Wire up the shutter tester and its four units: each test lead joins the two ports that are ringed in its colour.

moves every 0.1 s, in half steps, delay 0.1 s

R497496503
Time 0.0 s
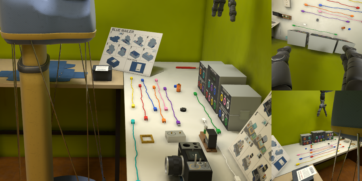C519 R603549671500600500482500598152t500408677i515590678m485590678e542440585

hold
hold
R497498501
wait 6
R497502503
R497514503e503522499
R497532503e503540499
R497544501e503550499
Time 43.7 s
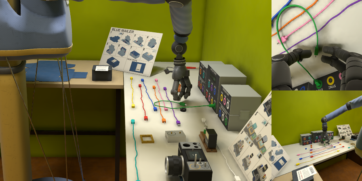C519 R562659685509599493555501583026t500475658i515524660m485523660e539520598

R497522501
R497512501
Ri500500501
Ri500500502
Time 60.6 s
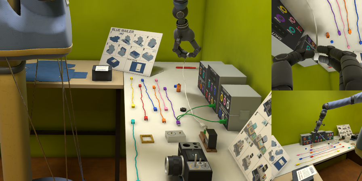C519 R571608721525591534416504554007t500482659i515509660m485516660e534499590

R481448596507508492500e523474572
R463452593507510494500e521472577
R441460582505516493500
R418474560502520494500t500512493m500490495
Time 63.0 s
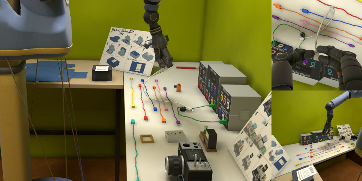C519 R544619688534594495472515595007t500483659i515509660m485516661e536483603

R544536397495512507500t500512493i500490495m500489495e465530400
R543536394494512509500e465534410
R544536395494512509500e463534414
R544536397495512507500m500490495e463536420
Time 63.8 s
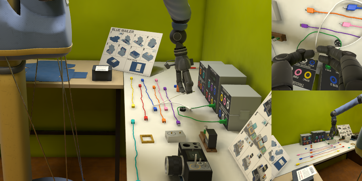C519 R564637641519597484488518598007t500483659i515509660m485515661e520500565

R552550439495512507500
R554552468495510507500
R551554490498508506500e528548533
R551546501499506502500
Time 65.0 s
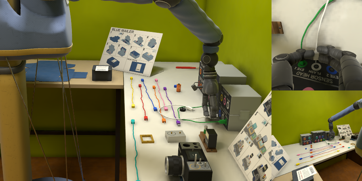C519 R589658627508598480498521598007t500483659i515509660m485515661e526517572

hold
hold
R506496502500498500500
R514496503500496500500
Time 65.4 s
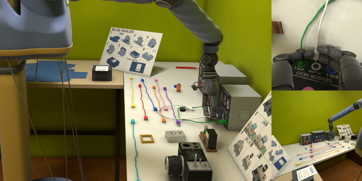C519 R589658627508598480498521598007t500483659i515509660m485515661e526517572

R516498504
R510498502
R507498503
R508498501
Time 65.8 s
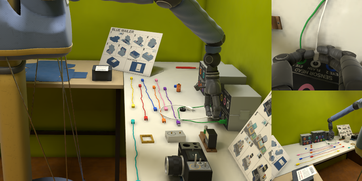C519 R592658627508598480496521598007t500483659i515509660m485515661e527517573

R510498502
R512496503
Rt500513493i500490495m500489495
R504496501t500514492i500489494m500488494
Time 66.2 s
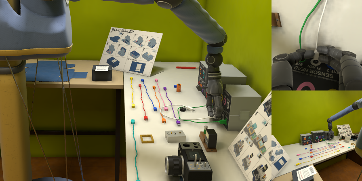C519 R595659627508598480496521598007t500483659i515509660m485515661e528518574

Rt500516491i500488493m500487493
Rt500516490i500487492m500486492
Rt500517490i500486492m500485492
R506496502t500524483i500480487m500479487
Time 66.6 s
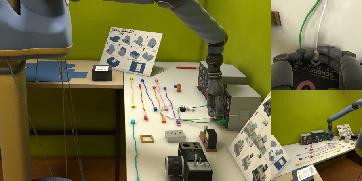C519 R595659627508598480496521598007t500483659i515509660m485515661e528518575

R514496503t500528480i500477485m500476485
R518496503
R523494503t500528479
R521494502
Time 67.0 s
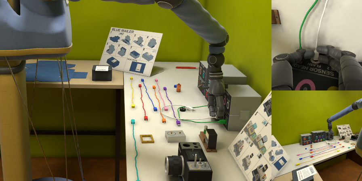C519 R596659628508598480495521598006t500483659i515508660m485514660e528518576

R521496502
hold
hold
R507496503
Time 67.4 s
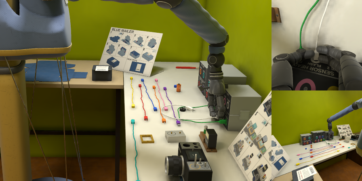C519 R597659627509598480493520598006t500483659i515508660m485514660e528518576

R497496503
hold
R497494503
hold
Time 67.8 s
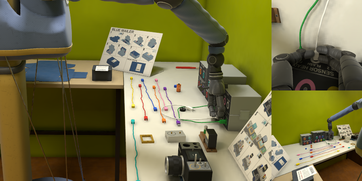C519 R597659627509598480494520598006t500483659i515508660m485514660e528518575

hold
Rt500526481i500480487m500479487
R499496502t500514490i500494494m500490493
Rt500499498i500509499m500503498
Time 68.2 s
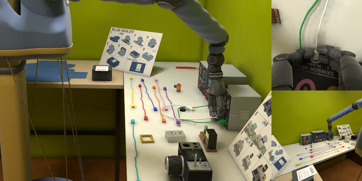C519 R596659628509598480495520598006t500483659i515508660m485514660e528518575

Rt500493500i500515500m500508499
Rt500492501i500515501m500508500
Rt500493500i500509501m500507501
Rt500498500i500503501m500506502
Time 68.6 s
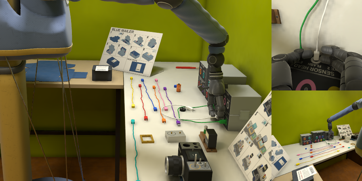C519 R596659627508598480495520598022t500476659i515522660m485520659e528518575

Rm500505501
Rt500501500
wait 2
Rm500501501
hold
R499488504t500499500
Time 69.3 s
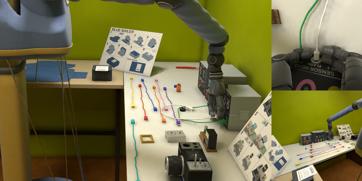C519 R596659627508598480495521598025t500476659i515523660m485524660e528518575

R497474507
R482458508e497476497
R457444504
R429438506500502500500m500499500
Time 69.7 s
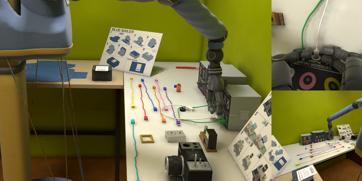C519 R594653628509598480496521598027t500475659i515523660m485525661e527515574

R407440517502508501500m500499499
R412452547506516500500
R435470586512524498500e508496512
R459480613513528499500m500499500e524500536
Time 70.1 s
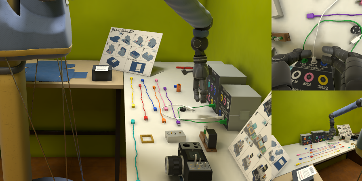C519 R576641635509598483504517598026t500475659i515523660m485524660e522510566

R470486624516530498500e528506543
R473494614515532495500
R476502596513530494500
R481516568512524496500
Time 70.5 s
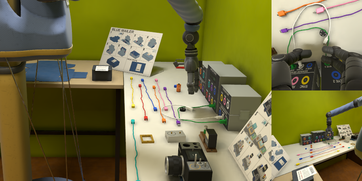C519 R570640660509599491527506596026t500475659i515523660m485523660e527510575

R488526536510516497500
R495522513506510496500
R499510504
R499500502502500501500
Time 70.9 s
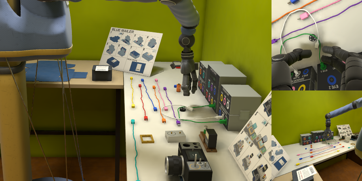C519 R569644667511599495538501593026t500475659i515523660m485523660e530515578

hold
hold
R497512501501500503500
R501530503502502505500
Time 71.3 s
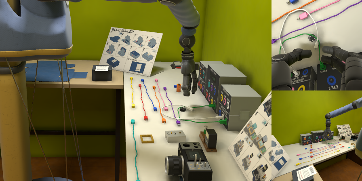C519 R569645668510599496538500593026t500475659i515523660m485523660e529516578

R504550501504504510500
R507560499506506511500
R500554494503504508500e501534503
R494538489501502503500e496520494
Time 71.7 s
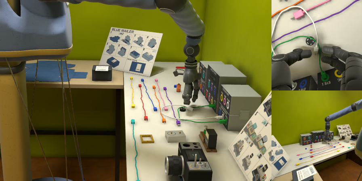C519 R570655668503600498541500591026t500475659i515523660m485523660e530523579

R493522486e491516486
R494512483e490510483
R496512479500502500500e494510489
R503506477500504500500
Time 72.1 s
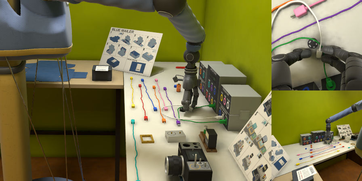C519 R569663664502600499542500591026t500475659i515523660m485523660e529526577

R506500474500508500500i500501500
R509498471500512500500
R509498471500516500500
R507496471500516500500
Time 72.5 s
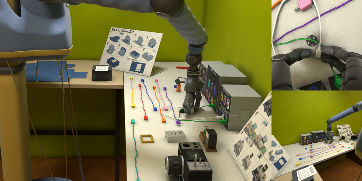C519 R571664658501600499548500588026t500475659i515524660m485523660e527526574

R508496469500514500500
R509498471499514497500
R509500484496512494500
R503500497493508491500
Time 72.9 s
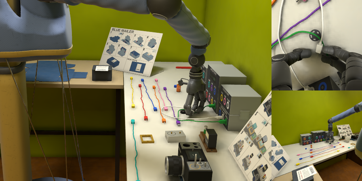C519 R573663651502600498558500582026t500475659i515524660m485524660e524527569

R501504507493504491500i500499500
R500506511493500491500i500499500e510502517
Re509498514
R496502505i500502502m500501500
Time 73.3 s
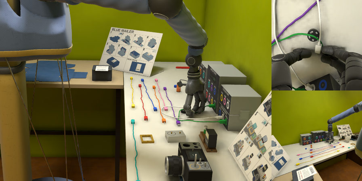C519 R574664652509599494559500581024t500475659i515521658m485522660e525527571

R497502503i500503502m500502500
R497502503498500499500i500504503
R497502503
Ri500505504m500502501
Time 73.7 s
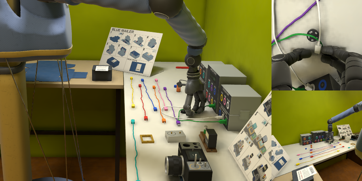C519 R574664652509599494559500581024t500475659i515521658m485522659e526526572

Ri500506504m500503501
R491502507i500506505
R486502514i500507505
R483502517i500507505m500502501
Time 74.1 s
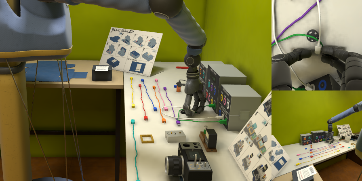C519 R573664653509599494559500580025t500475659i515521658m485524660e526526572

R483502517i500507505
R483502515i500507505
R483504515i500507505m500499500
R487504510i500507505
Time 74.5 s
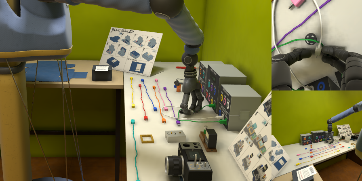C519 R571664655510599494559499580026t500475659i515523659m485525661e527527573

Rm500498499
R493504501
hold
Rt500504500i500499503m500495500
R495504502t500505500i500496501
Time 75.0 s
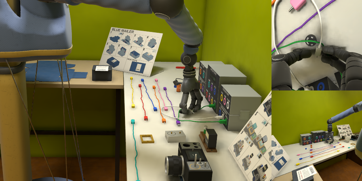C519 R570664656510599494560499580026t500475659i515524660m485524660e527527573

R495502502i500495500m500495500
Rt500503500i500499500m500495500
Rt500503500i500501500m500495500
Rt500503500i500501500m500495500
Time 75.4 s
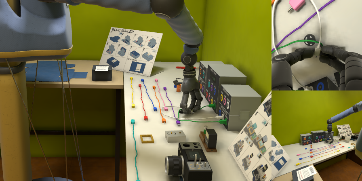C519 R570664657509599494560499580017t500480659i515521660m485518660e527527574

Rt500503500m500495500
Rt500504500m500498500
Rt500501499i500499500m500498499
Rt500503497i500496499m500495497
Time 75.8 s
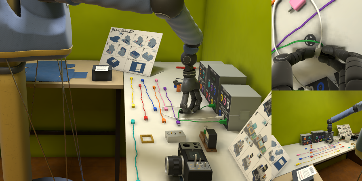C519 R570664656510599494560500580013t500483659i515523659m485515661e527527574

Rt500506496i500493498m500493496
R494500500
hold
Rm500496499
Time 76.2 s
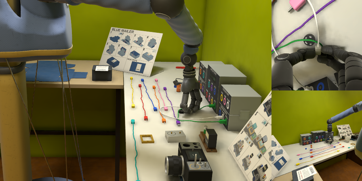C519 R570664656510599493559500580006t500487656i515520659m485510658e527527574

Rt500503499i500495499
Ri500494499m500498500
R496492500t500503499m500498500
R496484500t500504499i500493499
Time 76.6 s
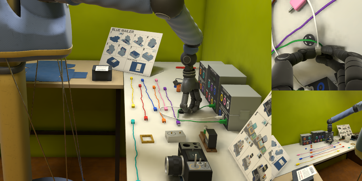C519 R570664656509599493559500580004t500487656i515520659m485508657e527527574

R497470503
R497456507500498500500t500502499i500495498m500500501
R494460530500486500500t500501500i500496499m500501502e508478512
R493476555500474500500
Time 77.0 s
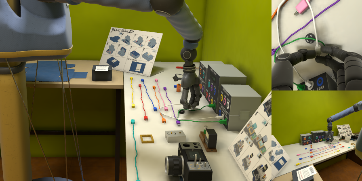C519 R570657657510599494558500582003t500488657i515519660m485507658e526524572

R492490572498466499500
R490496578498462499500t500502499i500496498
R492502574500464500500t500503499i500495498m500499500
R490508567500468500500i500496498e523506546
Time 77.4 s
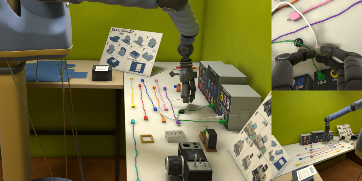C519 R568656673511599496535500594003t500487658i515519661m485507659e532523582

R493520545500478500500e516510535
R496532522502490501500e507520516
R498534506i500495498
R497522501
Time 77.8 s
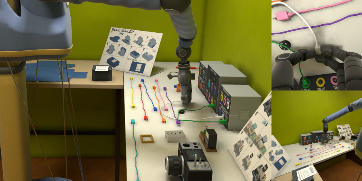C519 R567662681511599497522500598003t500488658i515519661m485507659e535525590

R497510501
hold
Rt500503498
Ri500494498
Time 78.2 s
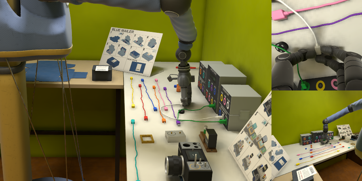C519 R568664681511599498522500598003t500488658i515519661m485506659e536527590

Ri500495498m500499500
Rt500501499i500498499m500499500
Rt500499500i500501500m500501500
Rt500498500i500502500m500503500
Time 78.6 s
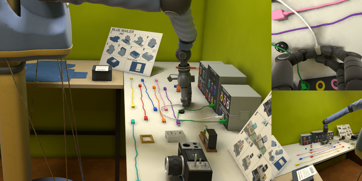C519 R568664681511599498522500598002t500487658i515519661m485505658e536527590

Rt500497501i500504500m500505501
Rt500496500i500504500m500506501
R497498501498498499500t500490500i500509499m500518502
Rt500491500i500505499m500520502
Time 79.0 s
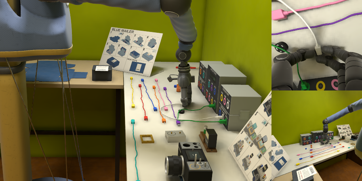C519 R568664681511599498522500598009t500484658i515522661m485508658e536527590

R497498501500500500500m500519502
Ri500497500m500510502
Ri500496500m500499501
Rm500495500
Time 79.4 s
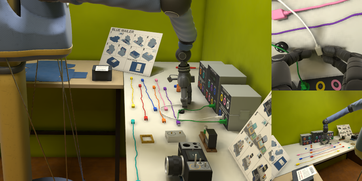C519 R568664681511599498521500598030t500475658i515526660m485529660e536527590

hold
Rm500497500
hold
hold
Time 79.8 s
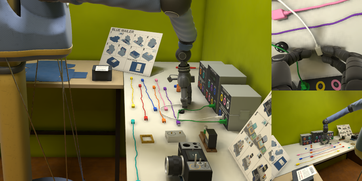C519 R568664681511599498521500598026t500475658i515524660m485524660e536527590

hold
R493496506500488500500
R489496511500476500500
R484498509500464500500
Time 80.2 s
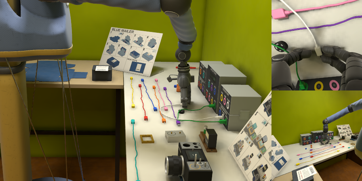C519 R567664681511599498517500598026t500475658i515524660m485523660e536527590

R478500506500456500500e497492492
R480502503500460500500
R485504500500470500500
R491502501500484500500
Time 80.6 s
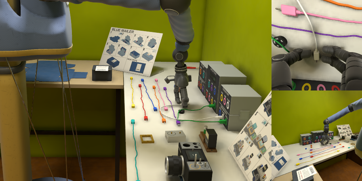C519 R564665682511599501488500599025t500475658i515523659m485523660e535525589

R496500500i500501502
Ri500502502
Ri500502503
Rt500504500i500498502m500496500
Ri500497502m500495500
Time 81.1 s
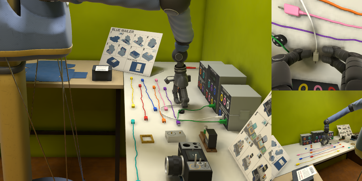C519 R563665683511599502481500598025t500475658i515522659m485523660e535525589

R499500502t500504500i500496501m500495500
Rt500503501i500496501m500495500
Rt500503500i500496501m500495500
Rt500503500i500497501m500495500
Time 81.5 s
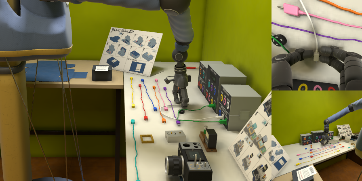C519 R563665683511599502481500598015t500480658i515518659m485518660e535525589

Rt500498500i500497501m500500499
Rt500498500i500497501m500501499
Ri500497501
Ri500497501
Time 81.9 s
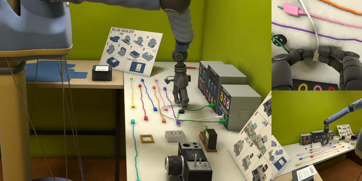C519 R563665683511599502481500598013t500480658i515513659m485517660e535525589

Ri500497501
Ri500497501
Ri500496501
hold
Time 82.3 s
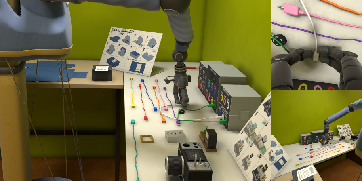C519 R563665683511599502481500598011t500479658i515510659m485517660e535525589

Ri500496501
Ri500496501
Ri500496501
Rt500505498i500499499m500498499
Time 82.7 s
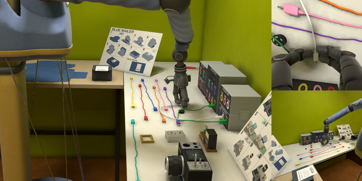C519 R563665683511599502481500598011t500479659i515506660m485517660e535525589

Rt500511495i500495497m500493497
Rt500516492i500491494m500489495
Rt500516492i500489494m500488494
hold
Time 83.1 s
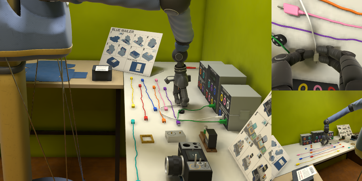C519 R563665683511599502481500598007t500482658i515507659m485516659e535525589

Rm500488494
hold
Ri500488494
hold
Rt500518489i500486492m500486493
